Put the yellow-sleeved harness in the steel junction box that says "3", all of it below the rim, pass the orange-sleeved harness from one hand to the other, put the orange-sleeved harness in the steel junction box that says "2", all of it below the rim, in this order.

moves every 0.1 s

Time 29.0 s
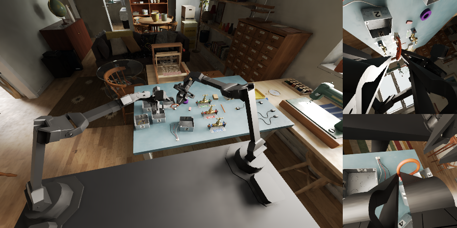C547 R511640396458568441414450504004 L501629391577553537497446584027

L522499508494498493500
L524498507
L520493503
L515488500502501497500
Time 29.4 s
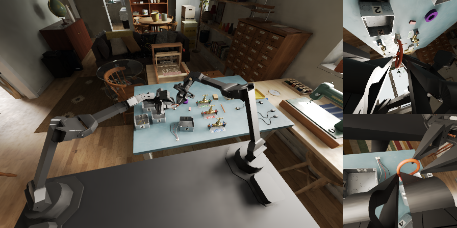C547 R511640396458568441414450504004 L506634393578552535494451587026

hold
hold
hold
L503483500502500497474
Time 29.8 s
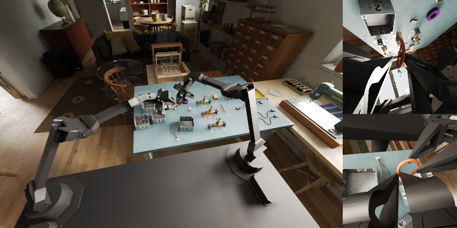C547 R511640396458568441414450504004 L507634393578552534494451587024

hold
hold
hold
hold
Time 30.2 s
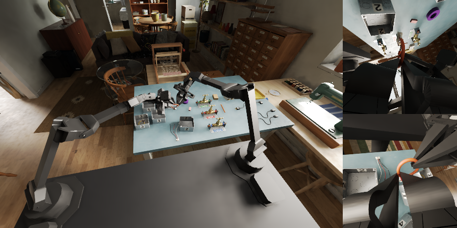C547 R511640396458568441414450504004 L508634393578552534494451587004

hold
hold
R497492500502499502520
hold
hold
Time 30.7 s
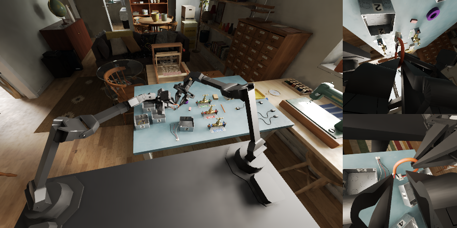C547 R511640396458568441414450504024 L508634393578552534494451587004

hold
R499489503
R504484508502500501500
R511475514504501501500 L507486498500497497500
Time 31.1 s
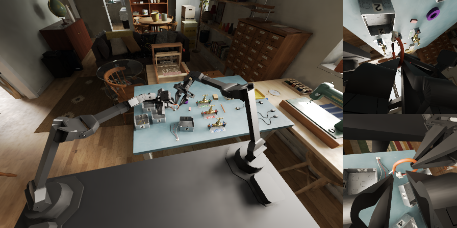C547 R511639397458569440414450503024 L508634393578552534494451587004

R521464519507503501500 L515491495495492497500
R531461517514505499528 L528500489489484495500
R541461508523508496500 L543509481483477493500
R543466496528508495521 L552514476482473491500
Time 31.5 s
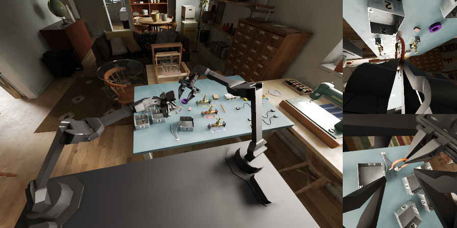C547 R521632401458577452411454502064 L514640391572556540473469591004

R539476488528507494500 L554514475485474489500
R529483489523505496500 L546509480492480491500
R518487492515503498500 L533503488498489493500
L519496496502495496500
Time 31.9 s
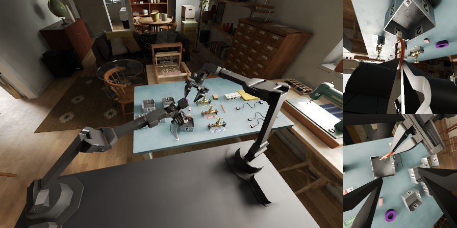C547 R530630398461588471409459498066 L528649383567558547452484586004

hold
hold
hold
R498488498 L504481501
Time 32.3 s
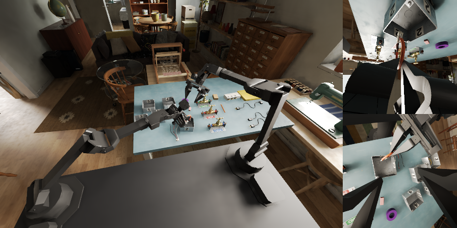C547 R530630398462588472409460498066 L528650383566558549451483586004

hold
hold
hold
hold
L503496500501500497500
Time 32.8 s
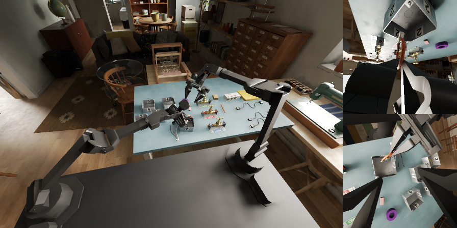C547 R530630398462588472409460498066 L528650384566558549451483586004

L502511499501500498500
L502524499
L502531499
L501529502
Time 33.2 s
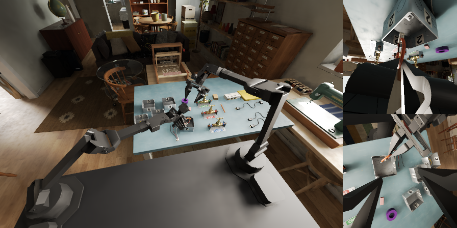C547 R530630398462588472409460498066 L528659383565558549451483586004

L500525506
L499514513502500497500
L496502521503499497500
L494491530
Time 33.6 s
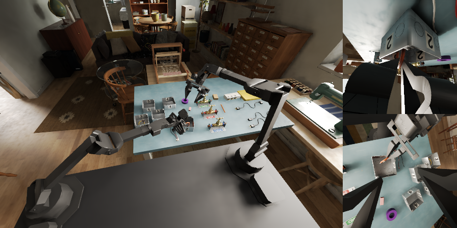C547 R530630398462588472409460498066 L528670384565559548452483586004

L493482534
L494482527
L497482518502499497512
hold
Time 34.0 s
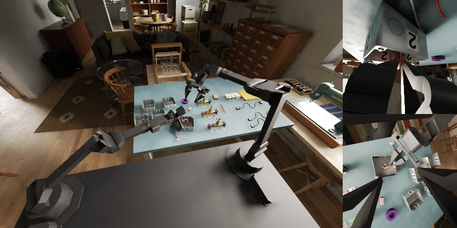C547 R530630398462588472409460498066 L525670392565558549451483585006

L504481504
hold
hold
hold
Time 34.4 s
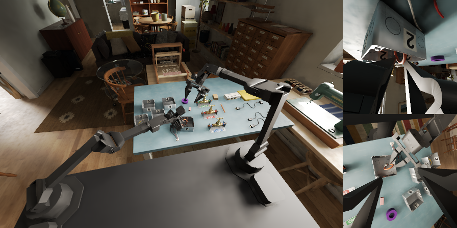C547 R530630398462588472409460498066 L525670392565558549451483585016

L501469501503500496500
L498456499503500495516
L493443495
L490424493504500494539
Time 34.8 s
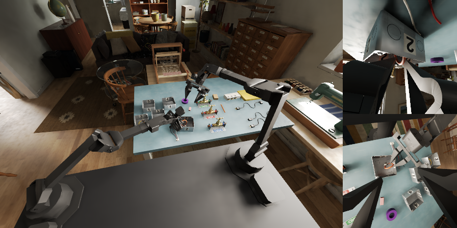C547 R530630398462588472409460498066 L523670391565559548451484585016

L485414490
L481411487504500495540
L481416488504500496532
L484425491
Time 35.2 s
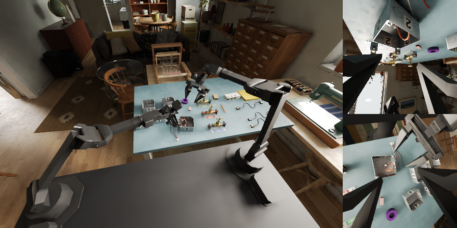C547 R530630398462588472409460498066 L518653386565558549451483585065

L489443495503500496500
hold
hold
L498469502
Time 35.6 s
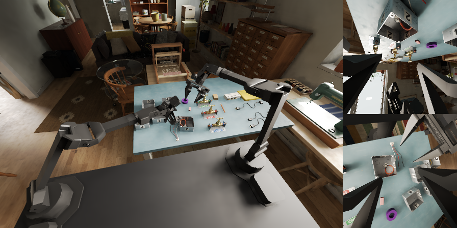C547 R530630398462588472409460498066 L516646384566558549451484586065

hold
hold
hold
hold
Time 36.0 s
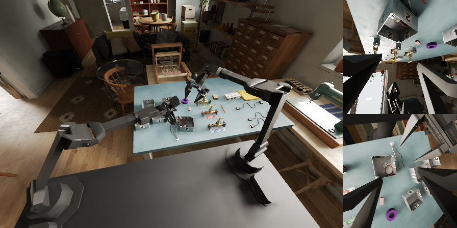C547 R530630398462588472409460498066 L516646384566558548451484586065

hold
hold
hold
hold
